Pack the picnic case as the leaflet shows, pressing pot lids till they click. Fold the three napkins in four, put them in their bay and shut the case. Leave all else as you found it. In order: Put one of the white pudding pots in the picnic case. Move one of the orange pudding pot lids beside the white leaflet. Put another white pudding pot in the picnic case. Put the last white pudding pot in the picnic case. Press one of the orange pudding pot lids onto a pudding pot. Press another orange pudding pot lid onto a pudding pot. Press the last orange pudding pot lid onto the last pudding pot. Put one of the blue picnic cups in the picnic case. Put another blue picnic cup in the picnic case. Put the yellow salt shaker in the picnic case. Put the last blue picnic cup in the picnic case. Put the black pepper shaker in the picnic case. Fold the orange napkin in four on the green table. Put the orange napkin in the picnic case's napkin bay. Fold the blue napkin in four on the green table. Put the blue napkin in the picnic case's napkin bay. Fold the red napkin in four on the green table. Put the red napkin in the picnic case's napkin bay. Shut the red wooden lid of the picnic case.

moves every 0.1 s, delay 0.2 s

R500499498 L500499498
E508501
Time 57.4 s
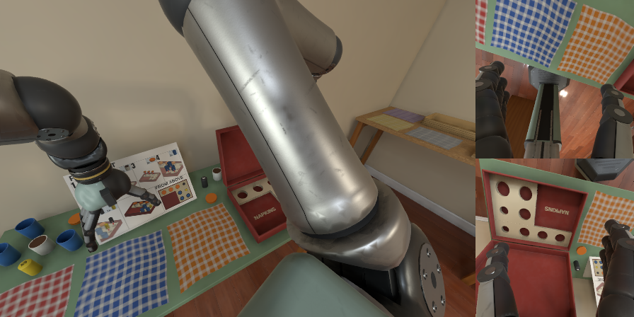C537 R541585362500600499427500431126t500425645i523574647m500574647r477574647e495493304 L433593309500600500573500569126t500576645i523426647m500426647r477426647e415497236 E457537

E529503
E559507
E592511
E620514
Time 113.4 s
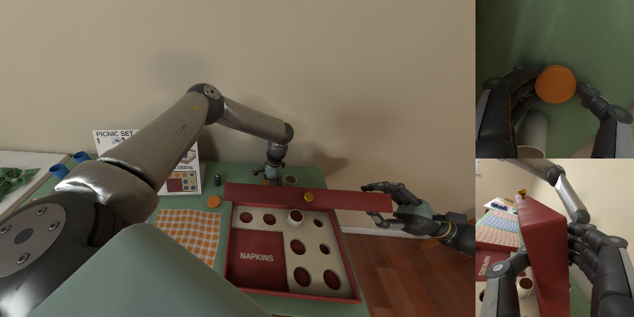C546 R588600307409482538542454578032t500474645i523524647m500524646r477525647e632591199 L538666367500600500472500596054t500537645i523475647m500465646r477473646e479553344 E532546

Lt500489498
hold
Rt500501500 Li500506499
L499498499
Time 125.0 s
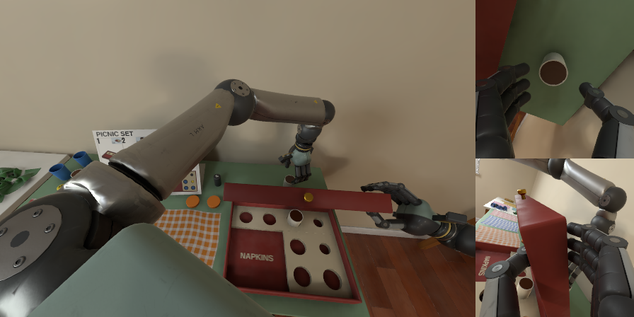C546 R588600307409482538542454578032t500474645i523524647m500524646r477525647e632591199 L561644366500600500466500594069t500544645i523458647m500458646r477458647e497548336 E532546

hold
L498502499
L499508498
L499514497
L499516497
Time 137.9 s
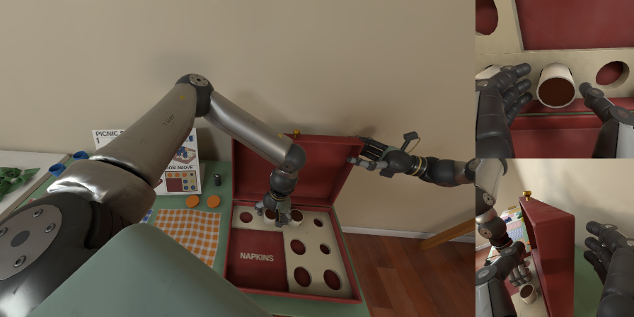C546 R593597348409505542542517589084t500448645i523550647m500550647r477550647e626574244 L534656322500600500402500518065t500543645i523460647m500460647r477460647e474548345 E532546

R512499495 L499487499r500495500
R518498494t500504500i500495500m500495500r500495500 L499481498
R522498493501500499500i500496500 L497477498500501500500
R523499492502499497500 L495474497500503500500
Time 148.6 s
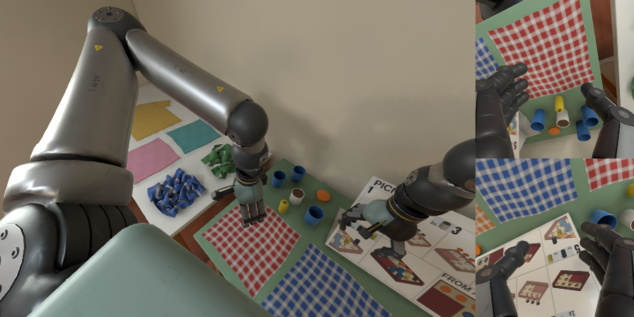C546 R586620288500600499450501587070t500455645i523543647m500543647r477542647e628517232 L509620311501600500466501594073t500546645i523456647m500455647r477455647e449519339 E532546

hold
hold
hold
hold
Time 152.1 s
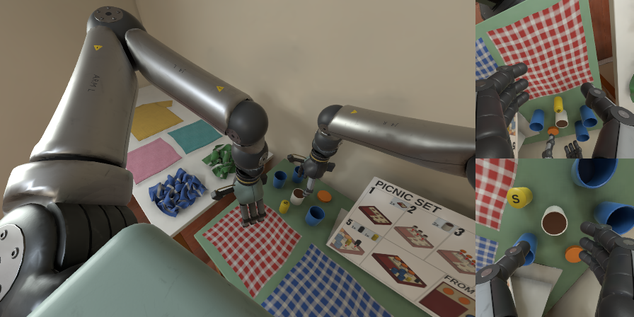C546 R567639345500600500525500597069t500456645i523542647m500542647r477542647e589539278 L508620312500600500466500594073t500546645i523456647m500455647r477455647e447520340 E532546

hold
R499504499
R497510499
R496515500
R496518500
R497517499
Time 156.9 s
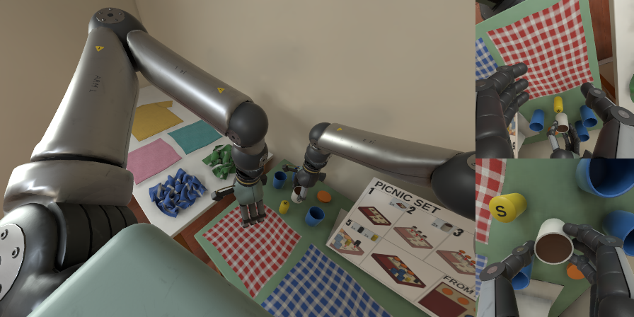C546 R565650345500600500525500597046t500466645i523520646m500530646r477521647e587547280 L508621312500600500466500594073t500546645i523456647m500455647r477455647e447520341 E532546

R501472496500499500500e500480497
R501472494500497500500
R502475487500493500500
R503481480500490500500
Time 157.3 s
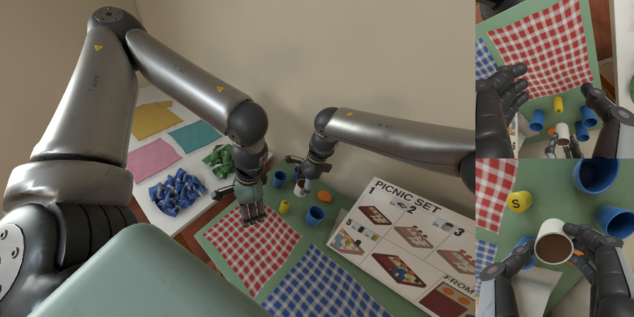C546 R565637344500600500523500597046t500466645i523520646m500530646r477521647e589538278 L508620312500600500466500594073t500546645i523456647m500455647r477455647e447520340 E532546

R505485475500486500500
R506488470500484500500
R505489468500483500500
R505489469500482500500
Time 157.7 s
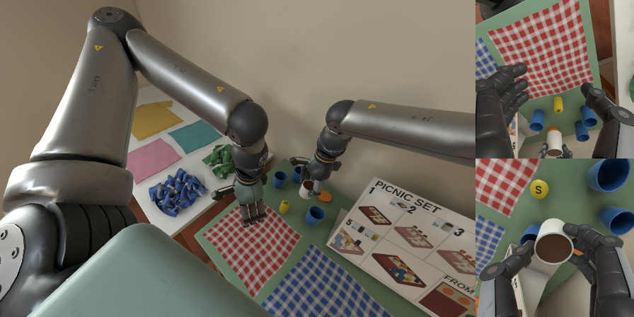C546 R567631334500600500503500600046t500466645i523520646m500530646r477521647e598530271 L508620312500600500466500594073t500546645i523456647m500455647r477455647e447520341 E532546

R505490469499482500500e515485483
R505490469499482500500e514484482
R505492471500482500500
R505495473500483500500
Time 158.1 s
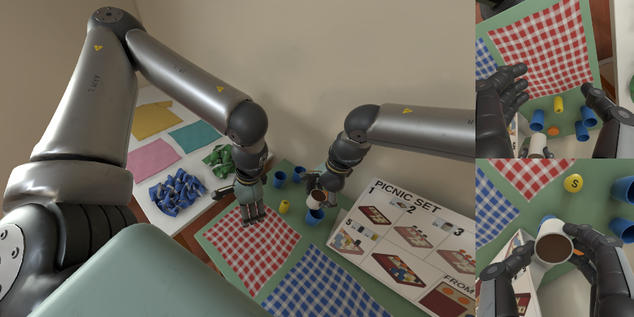C546 R570626319500600500472500596046t500466645i523520646m500530646r477521647e606523263 L508620312500600500466500594073t500546645i523456647m500455647r477455647e446520341 E532546

R504497475500483500500
R504498477500482500500
R504499479499482499500
R503499479499483499500
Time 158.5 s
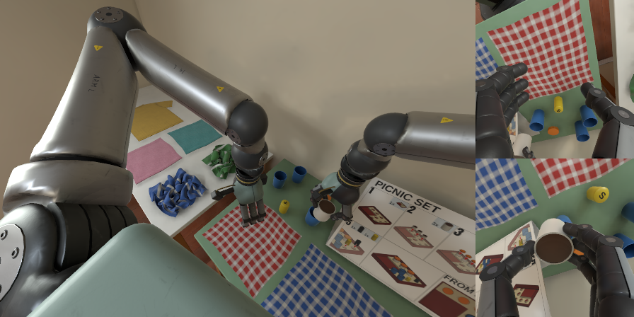C546 R572625310500600501451499587046t500466645i523520646m500530646r477521647e612520256 L508620312500600500466500594073t500546645i523456647m500455647r477455647e446520341 E532546

R503499478500482500500e507493488
R503499478500482500500
R504499478500483500500
R503499479500483500500
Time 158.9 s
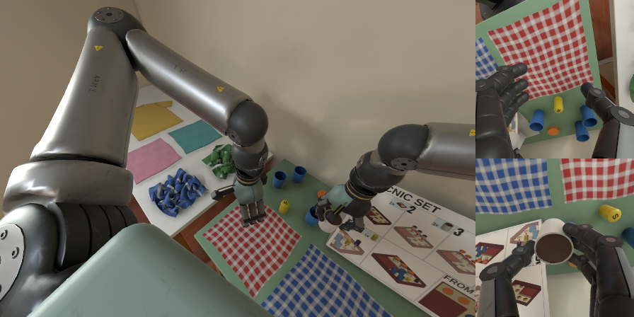C546 R573625301500600500429500570046t500466645i523520646m500530646r477521647e615517250 L508620312500600500466500594073t500546645i523456647m500455647r477455647e447520341 E532546

R503499479500483500500
R503499480500484499500
R503499483500486499500
R502499486499489500500
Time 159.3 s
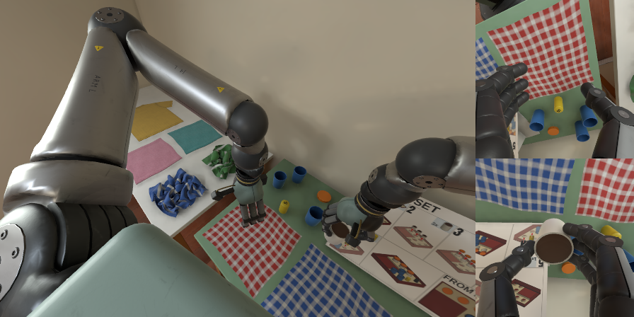C546 R575625293500600500413500549046t500466645i523520646m500530646r477521647e619516244 L508620312500600500466500594073t500546645i523456647m500455647r477455647e446520341 E532546

R501499490499492500500e501496495
R501499493500495500500
hold
R500499498500499500500
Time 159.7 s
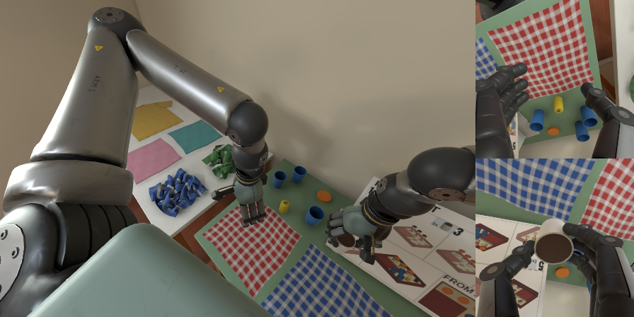C546 R576625288500600500407500537046t500466645i523520646m500530646r477521647e620515241 L508620312500600500466500594073t500546645i523456647m500455647r477455647e446520341 E532546

hold
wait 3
R498499499
hold
hold
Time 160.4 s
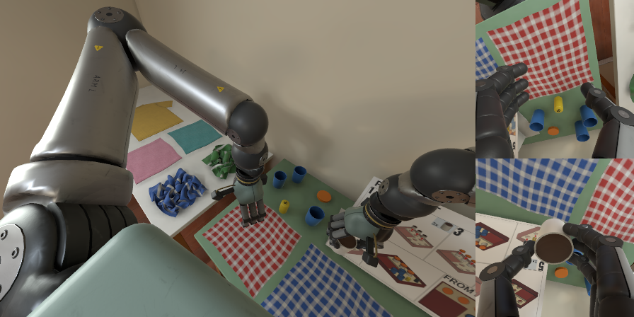C546 R576625288500600500407500537046t500466645i523520646m500530646r477521647e620515241 L508620312500600500466500594073t500546645i523456647m500455647r477455647e446520341 E532546

hold
B500500497
B500499486
B500499471
B500498456
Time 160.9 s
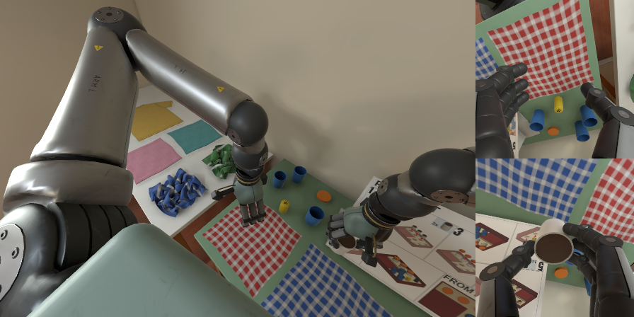C546 R576625288500600500407500537046t500466645i523520646m500530646r477521647e620515240 L508620312500600500466500594073t500546645i523456647m500455647r477455647e448520341 E532546

B500497445
B500496437
B500497432
B500497430
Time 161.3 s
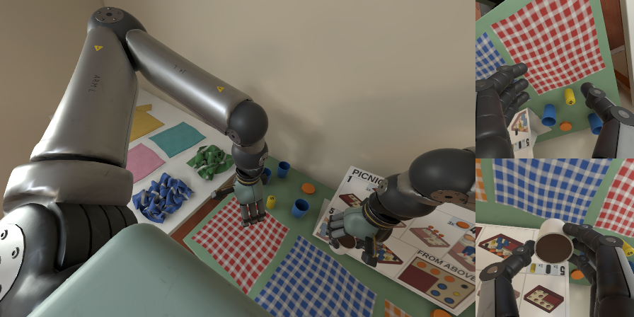C546 R576625288500600500407500537046t500466645i523520646m500530646r477521647e621515238 L508620312500600500466500594073t500546645i523456647m500455647r477455647e450520342 E532546

B500497430
B500497437
B500497446
B501497458
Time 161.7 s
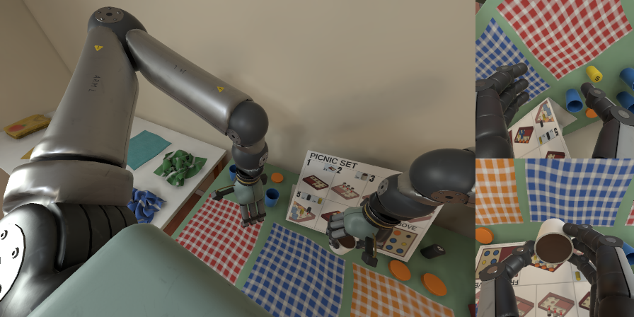C546 R575625288500600500407500537046t500466645i523520646m500530646r477521647e620515238 L508620312500600500466500594073t500546645i523456647m500455647r477455647e449520342 E532546

B501499473
B500500488
hold
hold
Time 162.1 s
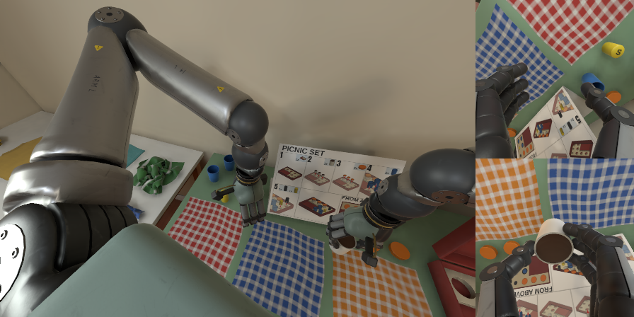C546 R575625288499600500407499537046t500466645i523520646m500530646r477521647e619515242 L508620312500600500466500594073t500546645i523456647m500455647r477455647e446520341 E532546

hold
hold
hold
L500500505500501500500
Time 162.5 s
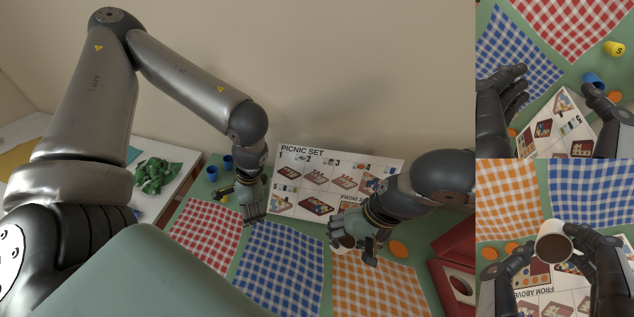C546 R576625288500600500407500537046t500466645i523520646m500530646r477521647e620515241 L508620312500600500466500594073t500546645i523456647m500455647r477455647e447520341 E532546

L499501512500502500500
L499503520500503500500
L500504527500504500500
L500505534500505500500
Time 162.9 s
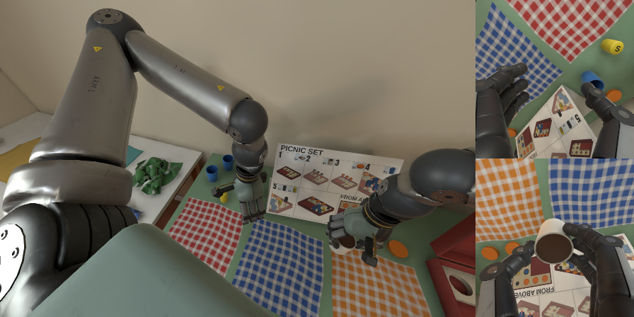C546 R576625288500600500407500537046t500466645i523520646m500530646r477521647e620515242 L508621316500600500468500595073t500546645i523455647m500455647r477455647e444521341 E532546

L501505539500506500500
L500506543501506500500e495505501
L500506545501506500500e499503501
L501506547501507500500e502504502
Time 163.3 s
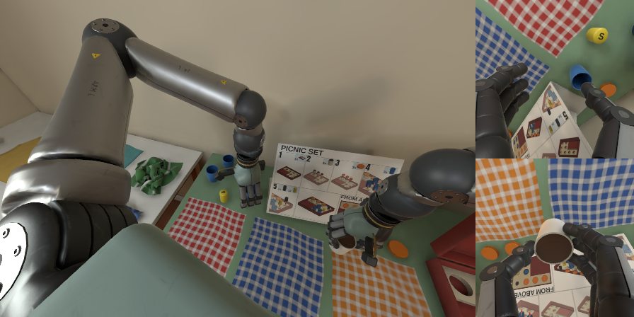C546 R576625288500600500407500537046t500466645i523520646m500530646r477521647e620515241 L508623332500600499476501597073t500546645i523455647m500455647r477455647e440524342 E532546

L501507546501507500500e505506503
L503508545500507500500e510505503
L506510542500506500500
L511513540501506500500
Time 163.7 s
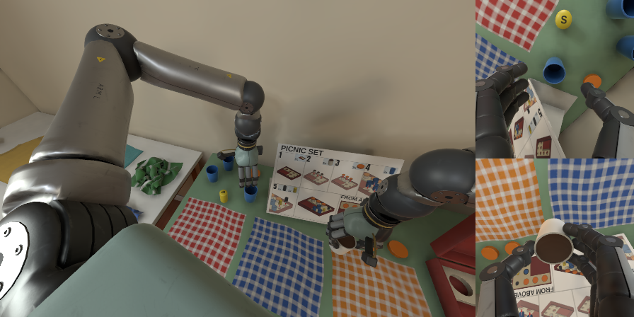C546 R576625288500600500407500537046t500466645i523520646m500530646r477521647e620515241 L508627353500600499486500599073t500546645i523455647m500455647r477455647e442526343 E532546

L516515535501506499500
L518517533501505500500
L518517530501505500500e531520505
L516517525501504499500e527521504
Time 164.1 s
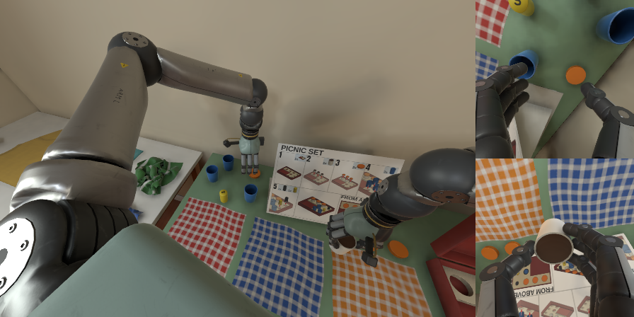C546 R575625288500600500407500537046t500466645i523520646m500530646r477521647e620514241 L514633371500600499496501600073t500546645i523455647m500455647r477455647e453531345 E532546

L513518520501503499500
L509517513501502500500
L506518507501502500500
L504519503e511518501
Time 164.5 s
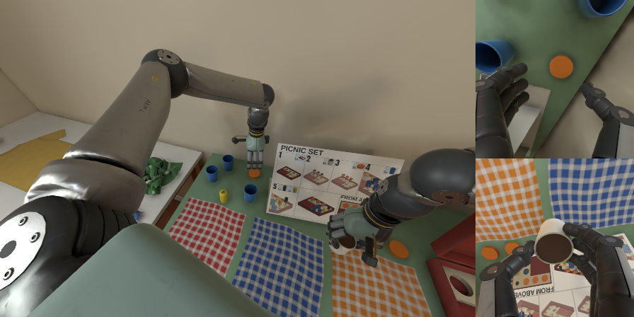C546 R575625288500600500407500537046t500466645i523520646m500530646r477521647e620515241 L520641382500600499501501600073t500546645i523455647m500455647r477455647e463539346 E532546

L503519501e506522502
L502516500
L501512500
L500506499
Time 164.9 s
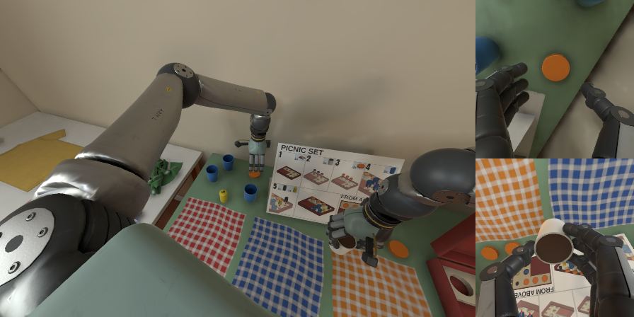C546 R575625288500600500407500537046t500466645i523520646m500530646r477521647e620514241 L522650384500600500503500600073t500546645i523455647m500455647r477455647e466546347 E532546

hold
hold
hold
L500505499
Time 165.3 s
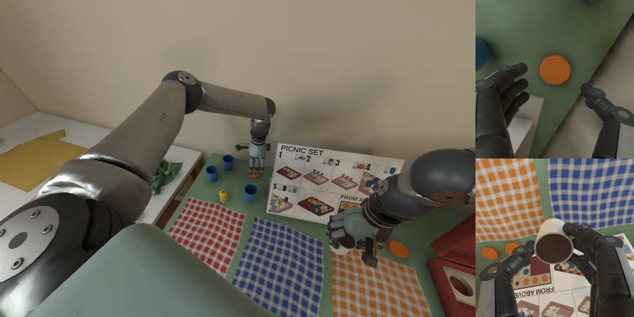C546 R575625288500600500407500537046t500466645i523520646m500530646r477521647e620515241 L522652384500600500503500600073t500546645i523455647m500455647r477455647e466547347 E532546

L500510499
L499513499
L499513499
L499513499
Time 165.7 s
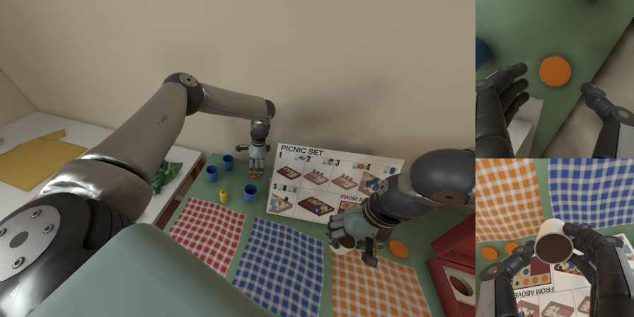C546 R575625288500600500407500537046t500466645i523520646m500530646r477521647e620515241 L523656384500600500503500600073t500546645i523455647m500455647r477455647e467549347 E532546

L499512499
Ri500494499m500492499 L500510499
L500510499
L500510499
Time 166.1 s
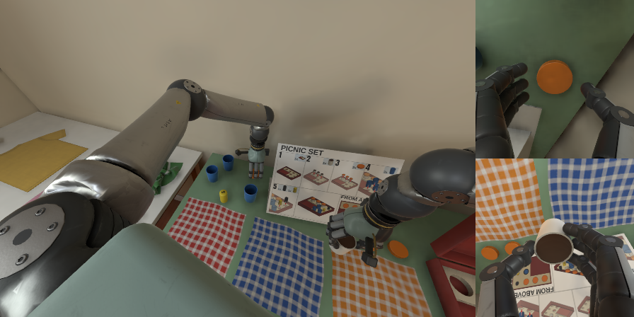C546 R575625288500600500407500537046t500466645i523520646m500530646r477521647e620515241 L522661384500600500503500600073t500546645i523455647m500455647r477455647e469553346 E532546

L500508499
L499504498
hold
L499499499
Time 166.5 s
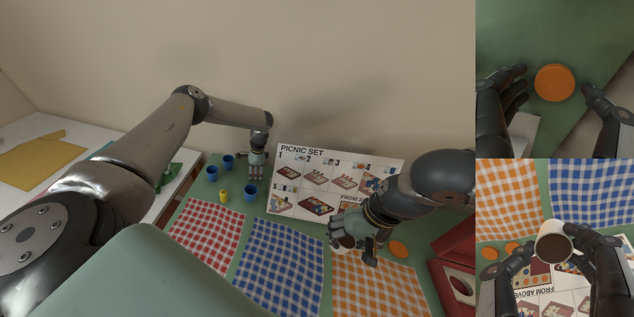C546 R575625288500600500407500537046t500466645i523520647m500530647r477521647e620515241 L523666384500600500503500600073t500546645i523455647m500455647r477455647e470556346 E532546

hold
Lt500498500i500501500m500502500r500501500
Lt500495500i500505500m500505500r500505500
hold
Lt500495500i500505500m500505500r500505500
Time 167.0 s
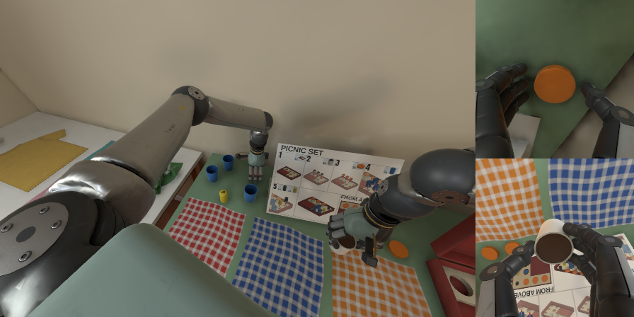C546 R575625288500600500407500537046t500466645i523520647m500530647r477521647e620515241 L522666384500600500503500600070t500545645i523456647m500457647r477456647e469556346 E532546

Lt500495500i500505500m500505500r500505500
Lt500495500i500505500m500505500r500505500
Lt500495500i500505500m500505500r500505500
Lt500495500i500505500m500505500r500505500
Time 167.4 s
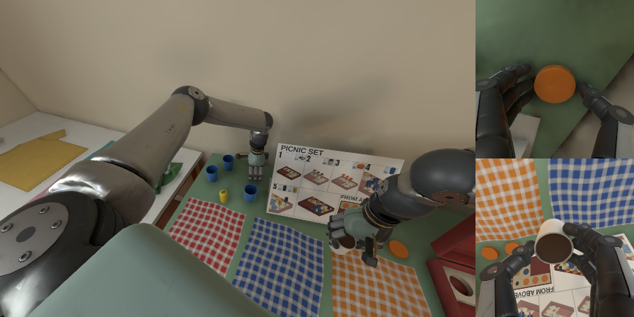C546 R575625288500600500407500537046t500466645i523520647m500530647r477521647e620515241 L522666384500600500503500600059t500540645i523462647m500463647r477462647e469556346 E532546

Lt500495500i500505500m500505500r500505500
Lt500501500i500505500m500500499r500505500
Lt500501500i500505500r500506500
Li500506500r500506500
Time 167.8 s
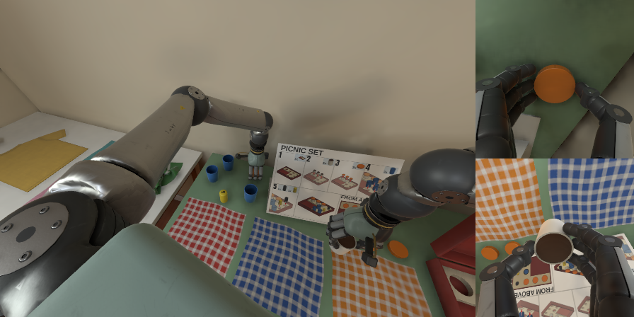C546 R575625288500600500407500537046t500466645i523520647m500530647r477521647e620515241 L522666384500600500503500600055t500537645i523468647m500464647r477468647e469556346 E532546

Li500506500m500500501r500506500
Li500506500m500500501r500506500
Li500506500r500501500
Lt500499500i500501500r500501500
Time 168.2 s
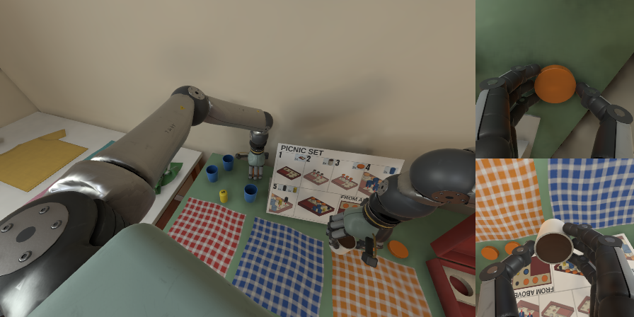C546 R575625288500600500407500537046t500466645i523520647m500530647r477521647e620515241 L522666384500600500503500600057t500539645i523474647m500464647r477473647e469556346 E532546

Lt500493499i500502499m500503499r500503499
Lt500488498i500504498m500506499r500506498
Lt500485497i500507498m500507499r500508498
hold
Lt500486497i500508498m500506499r500508498
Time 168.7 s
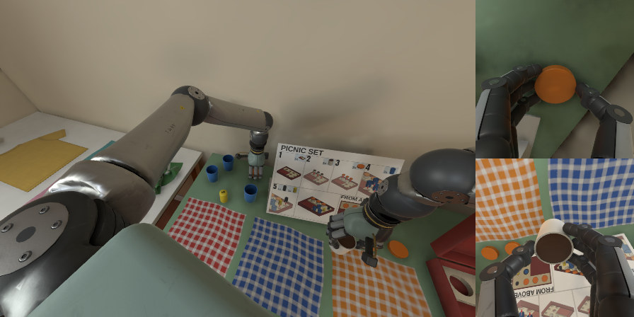C546 R575625288500600500407500537046t500466645i523520647m500530647r477521647e620515241 L522666384500600500503500600053t500537645i523475647m500466646r477474647e469556346 E532546

Lt500486498
Lr500509498
L500498499
L499492499
L499485498
L499479498
